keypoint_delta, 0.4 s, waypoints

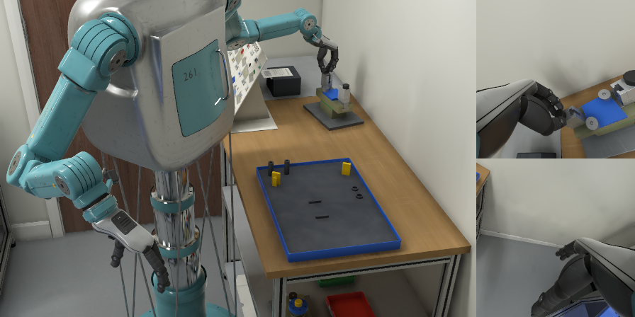R -196 795 892, 0 100 0, 86 0 -51, 96, tips 15 -12 123, 21 106 124, 4 106 125. L 308 879 2064, -1 100 0, -82 0 -57, 14, tips 16 -34 124, 25 -62 125, 6 -62 125. Base. Camera 1888, 0 52 85, 100 1 0

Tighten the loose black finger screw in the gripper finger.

R500500500501500500501500500 L500500502508500520493500479t501485495i497510497m500510496 B500500500
